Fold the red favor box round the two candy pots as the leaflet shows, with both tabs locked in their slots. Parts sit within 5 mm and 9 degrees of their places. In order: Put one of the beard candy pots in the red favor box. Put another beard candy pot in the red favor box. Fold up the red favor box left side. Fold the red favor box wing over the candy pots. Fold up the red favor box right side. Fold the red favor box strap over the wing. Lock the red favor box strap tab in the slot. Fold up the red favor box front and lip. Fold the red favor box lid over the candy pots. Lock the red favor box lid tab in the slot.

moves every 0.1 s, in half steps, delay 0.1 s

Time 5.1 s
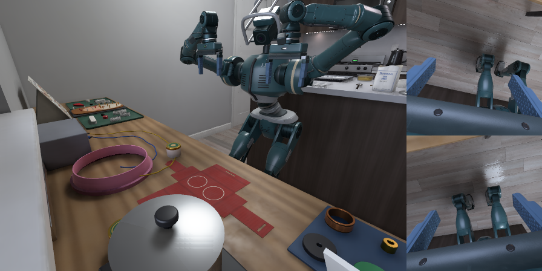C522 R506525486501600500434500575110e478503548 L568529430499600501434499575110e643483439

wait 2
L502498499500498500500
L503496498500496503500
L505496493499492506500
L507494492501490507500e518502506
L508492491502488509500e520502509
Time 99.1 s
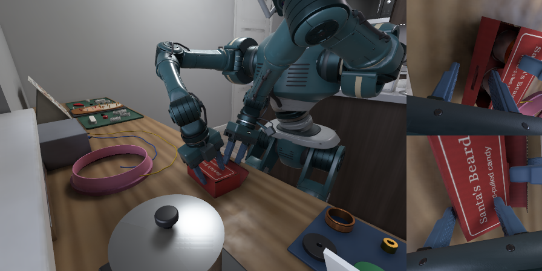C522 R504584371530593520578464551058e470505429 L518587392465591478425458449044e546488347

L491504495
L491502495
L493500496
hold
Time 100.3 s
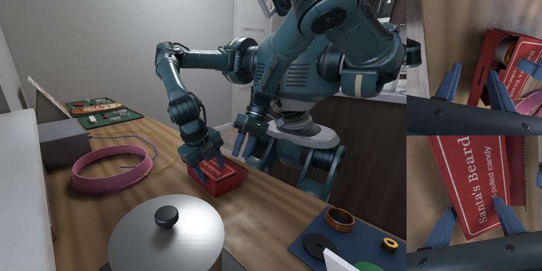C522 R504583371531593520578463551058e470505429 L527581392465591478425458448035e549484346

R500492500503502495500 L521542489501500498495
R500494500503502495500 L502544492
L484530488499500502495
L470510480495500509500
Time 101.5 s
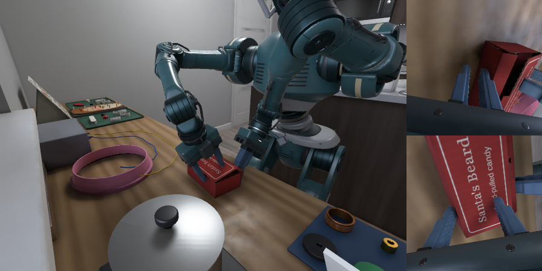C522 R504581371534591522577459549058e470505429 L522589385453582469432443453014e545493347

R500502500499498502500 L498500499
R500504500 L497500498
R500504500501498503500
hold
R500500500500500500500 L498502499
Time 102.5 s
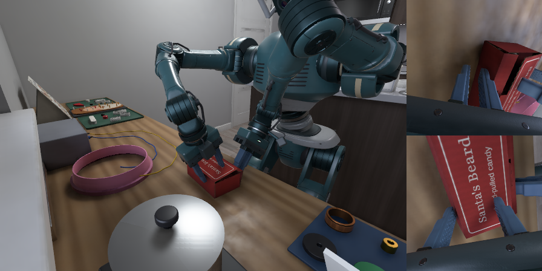C522 R504582371533592522577461550058e470505428 L522589384453582469432443453014e545493347

R500504500 L497500498
R502504501499502502500
R502504501 L497500498
R502504501499500502500e502496497 L495500497
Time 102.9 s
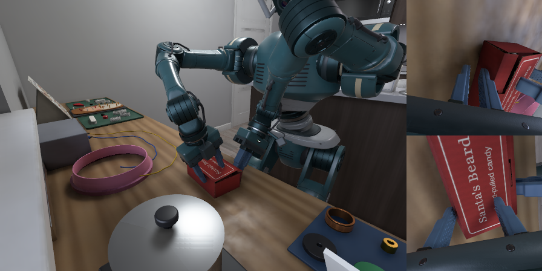C522 R504582371532592521578462550059e470505428 L522589384453582469432443453014e545492347

Re502496497 L495500497
L495500497
R500502500 L495500497
L493500496
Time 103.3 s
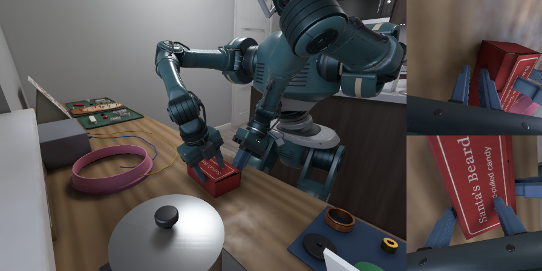C522 R504583371531593521578463550059e470504428 L521589384453583469432444453014e545492346

L491500495
L492500493
hold
R503504502
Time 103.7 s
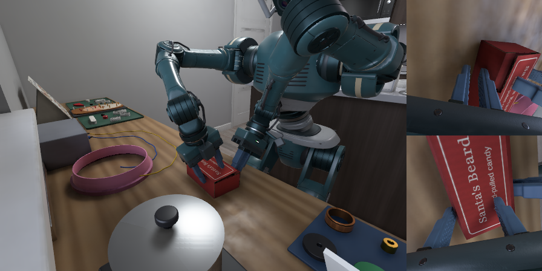C522 R504582371531593521578463550059e470504428 L520589383453583469432444453014e546492346

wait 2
R503506502
R503510502
R503512502
R503516502
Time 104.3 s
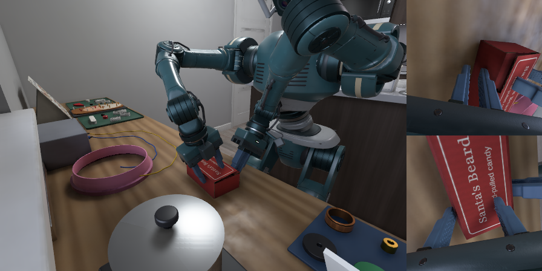C522 R504582371531593520578463550059e470504428 L520589383453583469432444453014e546492346

R503518502
R503520502499498502500
hold
hold
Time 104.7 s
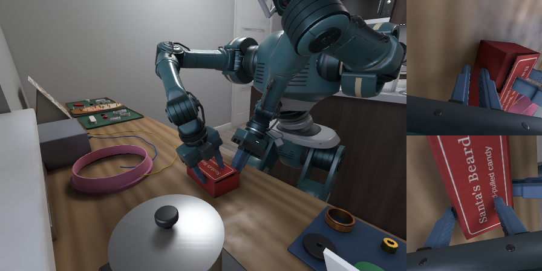C522 R504583371532592521577462551059e470505428 L520589383453583469432444453014e546492346

hold
L495500497
hold
hold
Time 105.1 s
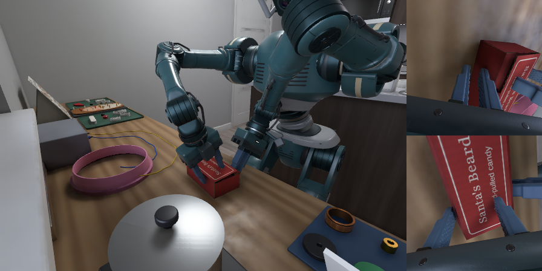C522 R504583371532592521577462551059e470505428 L520589383453583469432444453014e546492346

R502508501 L498500499
R500500500499500502500 L501500503
R498496499500500500500 L502500504
R498496499 L504500505
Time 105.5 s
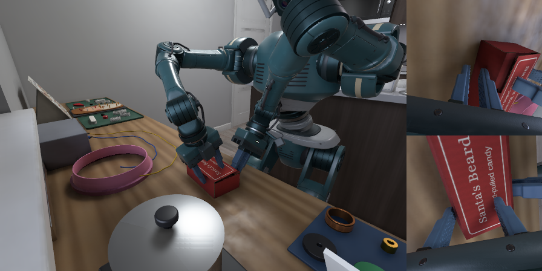C522 R504582371532592521577461551059e470505428 L520589383453582469432443453014e546492346

L507500504
L507500504
R500500500 L505500503
hold
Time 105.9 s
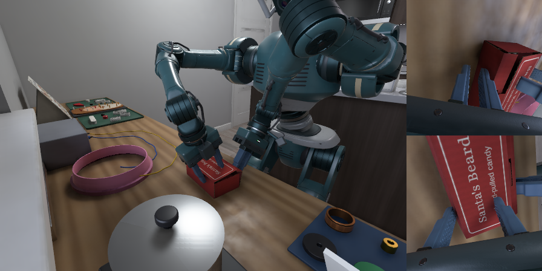C522 R504582371532592521577462551058e470505428 L521589384453582469432443453014e545492346

hold
hold
L497502498
R500502500 L495502497
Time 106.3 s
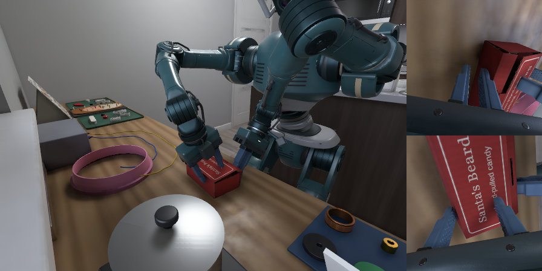C522 R504582371532592521577462551058e470505428 L522589384453582469432443453014e545493347

R500504500 L495500497
R500504500499498502500
hold
hold
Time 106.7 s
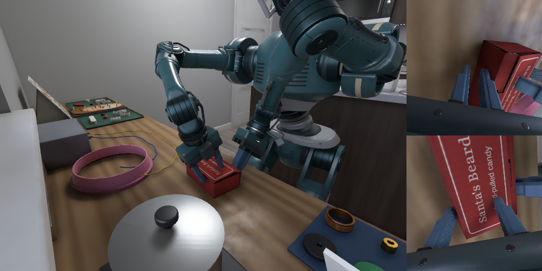C522 R504582371531593521577462551058e470505428 L521589384453582469432443453014e545492346

R502504501502502501500 L498500499
hold
R500504500499500502500 L498500499
R500504500 L498500499
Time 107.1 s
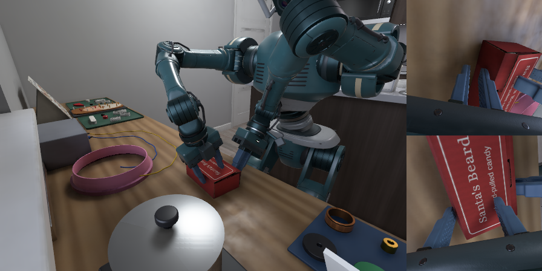C522 R504583371531593521578463551059e470505428 L521589384453582469432443453014e545492346

hold
L498500499
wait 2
L498500496
L496500495
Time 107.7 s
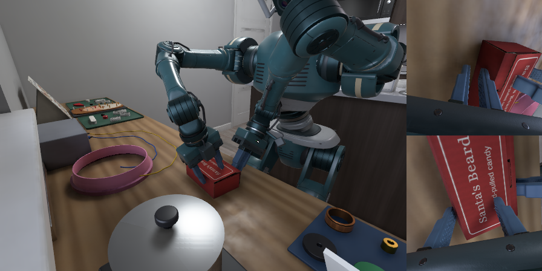C522 R504583371530593520578463551058e470505428 L520589384453583469432444453014e546492346

L493500496
L493502496
L491502495
R503504502 L492500493
